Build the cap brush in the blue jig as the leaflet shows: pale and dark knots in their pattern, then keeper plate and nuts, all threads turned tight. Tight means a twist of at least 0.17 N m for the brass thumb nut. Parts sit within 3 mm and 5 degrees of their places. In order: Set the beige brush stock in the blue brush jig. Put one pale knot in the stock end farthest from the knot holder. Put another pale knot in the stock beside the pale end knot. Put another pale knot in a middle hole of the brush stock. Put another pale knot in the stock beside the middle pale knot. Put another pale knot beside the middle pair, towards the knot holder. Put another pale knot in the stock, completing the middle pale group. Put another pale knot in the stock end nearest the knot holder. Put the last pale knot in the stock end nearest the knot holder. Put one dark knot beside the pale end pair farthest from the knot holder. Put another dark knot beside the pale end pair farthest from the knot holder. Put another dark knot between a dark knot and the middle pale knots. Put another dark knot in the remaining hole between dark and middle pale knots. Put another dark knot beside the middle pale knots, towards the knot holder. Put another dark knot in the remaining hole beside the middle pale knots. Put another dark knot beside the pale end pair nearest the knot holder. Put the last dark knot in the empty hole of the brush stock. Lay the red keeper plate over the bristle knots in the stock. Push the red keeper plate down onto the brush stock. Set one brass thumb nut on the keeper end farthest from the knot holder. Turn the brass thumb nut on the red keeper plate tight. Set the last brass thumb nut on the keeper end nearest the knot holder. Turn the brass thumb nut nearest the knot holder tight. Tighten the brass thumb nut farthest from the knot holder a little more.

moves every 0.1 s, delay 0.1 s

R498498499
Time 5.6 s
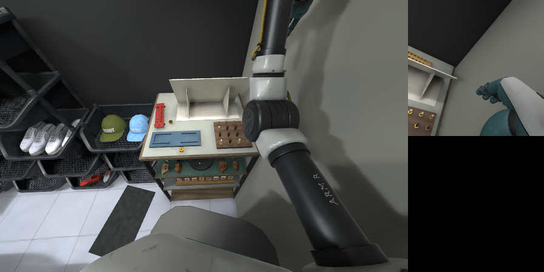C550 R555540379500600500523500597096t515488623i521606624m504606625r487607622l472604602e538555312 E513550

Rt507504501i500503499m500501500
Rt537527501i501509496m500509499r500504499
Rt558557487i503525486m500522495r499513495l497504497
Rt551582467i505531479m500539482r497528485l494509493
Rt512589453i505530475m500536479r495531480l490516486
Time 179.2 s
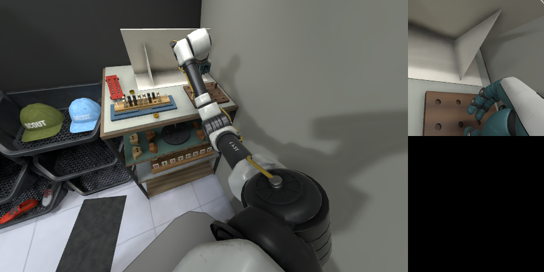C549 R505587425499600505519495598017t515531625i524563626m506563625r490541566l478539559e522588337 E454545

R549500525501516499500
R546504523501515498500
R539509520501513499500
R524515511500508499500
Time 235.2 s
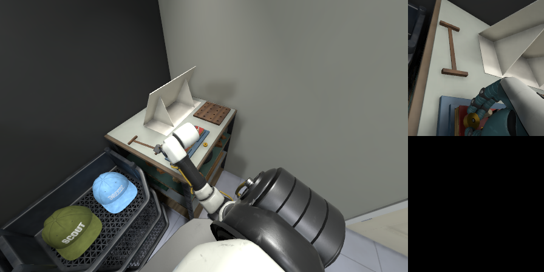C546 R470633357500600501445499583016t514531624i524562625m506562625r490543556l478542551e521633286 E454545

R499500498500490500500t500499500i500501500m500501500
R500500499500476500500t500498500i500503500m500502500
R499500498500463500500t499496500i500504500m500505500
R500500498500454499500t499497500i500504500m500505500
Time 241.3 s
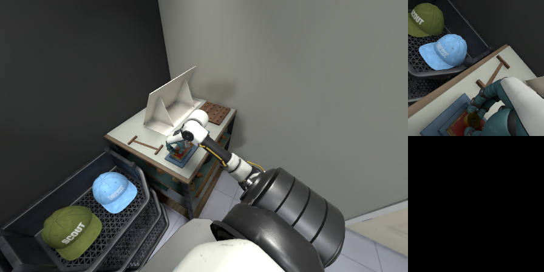C546 R471633357500600500406500534017t514531624i524562625m506563625r490540564l479539557e547623306 E454545

R499499498501550500500r500500497l501500498
R498499498501548499500i497487496r500500497l501500498
R499499497501533499500l500500498
Rr500501497l500500498
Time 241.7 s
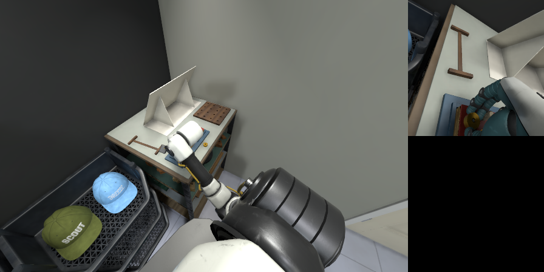C546 R471633357500600500443500582016t514531624i524561625m506562625r490540560l479540554e523633286 E454545

R500499499500503499500
Rt504520493r500501497l500501498
hold
Rt503518494i498489496m500492496
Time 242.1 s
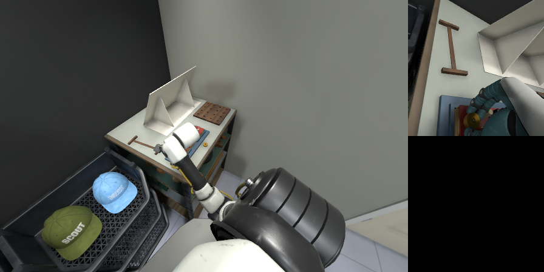C546 R471633357500600500445500584016t515531624i524562626m506562625r490541557l478540552e522633286 E454545

R499499498501497500500t501508498i499495499m500497499r500500501
R499499498501492500500t500499500i500501500m500501500l500499501
R499499499500479500500t500497500i500503500m500503500
R499500499500464500500t500497500i500503500m500504500
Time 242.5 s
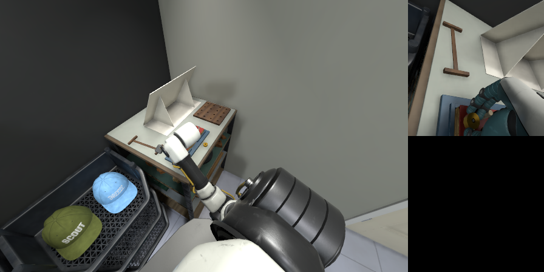C546 R471633358500600501436500577020t515528624i524563626m506563625r490541558l478540553e527632289 E454545

R500500499500454500500m500503500
R500500498500451500500i500503500m500501500
R499500498499450500500r500500502l501500502
R499499497499447500500
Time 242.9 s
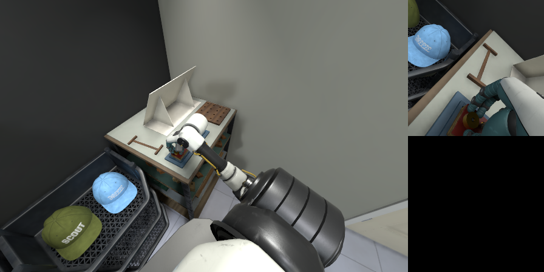C546 R471633357501600501403501522025t514527624i524567626m506566625r490541559l478540553e548622308 E454545

R499499498499450500500m500501500r500500503l501499502
R499498498500467501500r500500503l500499502
R498499498500486501500r500500503l500499503
Rr500501503l500500502
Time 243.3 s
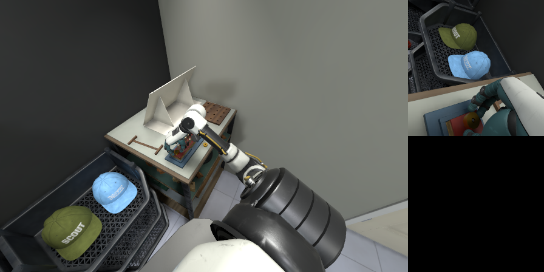C546 R471633357500600501403501476026t514527624i524567626m506567625r490541562l479538556e548616317 E454545

Rr500500502l501500502
Ri499497499r500499503l500501502
R500500499t501504500i499494499m500496500
Ri499494500
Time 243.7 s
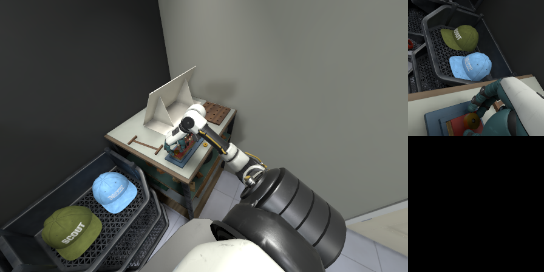C546 R470633357500600501403500476024t515527624i524565625m506566625r490540566l479539559e548616317 E454545

R501500498i500501500m500496500
R501500498500501500500t500499500m500496500
R501500498500515500500m500496500
R500500498500537500500t500504499i500495499m500498499r500500499
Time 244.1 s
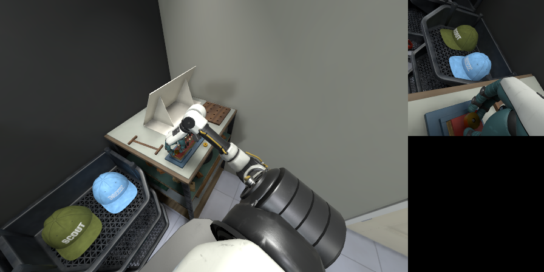C546 R471633357500600501402500482021t515529624i524566625m506563626r490540566l478539559e550616316 E454545

R500500497500551500500t501511498i499491499m500496498r500500497l501500498
R500499497500553501500t502518495i498489497m500493496
R499499497501551500500t503520493i498488496m500490495r500500497l501500497
R499500498501549500500i498487496m500489495r500500497
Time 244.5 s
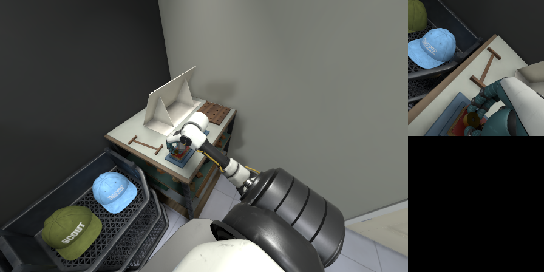C546 R471633357500600500413500549016t514532624i524564625m506562625r490540563l479539557e543627301 E454545

R498499497501548500500m500490496r500500497l500500498
R499499497501536500500r500500497l500500498
R499499497500518499500m499491496r500500497l500501498
Ri498489496l500501498
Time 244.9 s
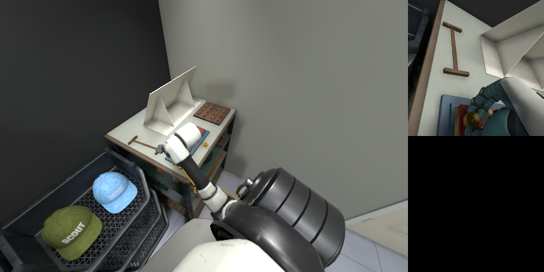C546 R471633357500600500445499584016t514532624i524563625m507562625r491540560l479540554e523633286 E454545

Rt503512496i498491497m499494497r500501497l500501498
R499499498l500501498
hold
R499499498501498500500t501506498i499496499m500498499r500500501
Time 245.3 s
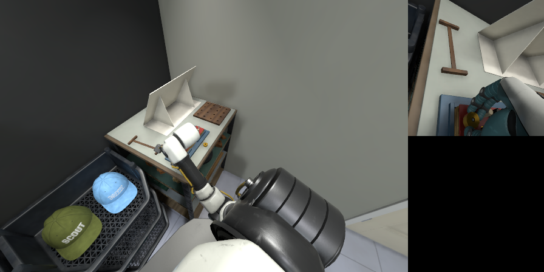C546 R471633357500600500445500584016t515531624i524563625m506562624r491540557l478541552e522633286 E454545

R499499498501493500500t499500500i500501500m500501500l500499501
R499499498500481500500t500498500i500503500m500503500r500499501
R499499499500466500500t500498500i500503500m500503500
R500500499500456500500
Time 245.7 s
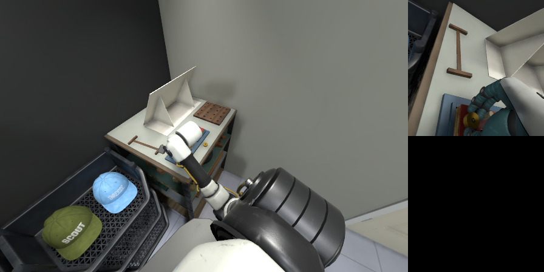C546 R471633358500600501427500568021t515529624i524566625m506564625r491540558l478540553e532631293 E454545

R500500498500451500500
R499500497499450500500
R498499498499447500500m500501500r500500501l500500501
R498499498499448500500
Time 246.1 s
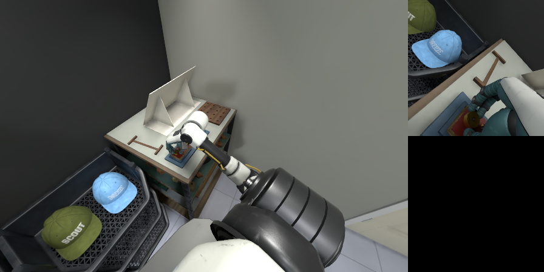C546 R471633357501600501400501507023t515529624i524567626m506565625r491539558l478540553e550619312 E454545

R499499499499465501500t500499500r500500503l500500502
R499499498499484501500r500500503
Rt500498501m500501501r499500503
Rr499501504l500500502
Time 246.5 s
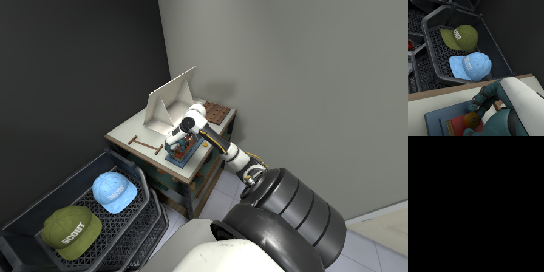C546 R471633357500600500403500475024t515528624i524567626m506566625r491539562l478540555e548615317 E454545

hold
Rt500505500i500494500m501495500r500501503l501499504
R500500499501501500500r500500502
Rt500505500i500494500m500494500
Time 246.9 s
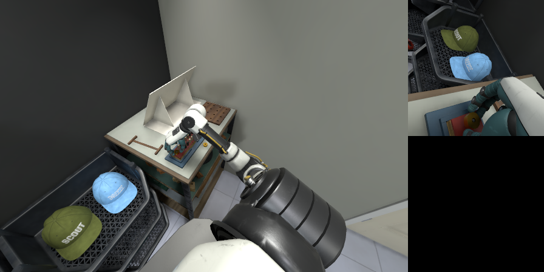C546 R471633357500600500403500476020t515530624i524564626m507564626r490540566l479539559e549615317 E454545

R500500498500501500500t500501499i499498499m500498499
R500500498500513500500t501509497i499494498m499495497r500500499l500500499
R500501498500535500500t502518494i498491497m500491496r500500497l500500497
R500500498500550500500t503523492i498488496m499489495
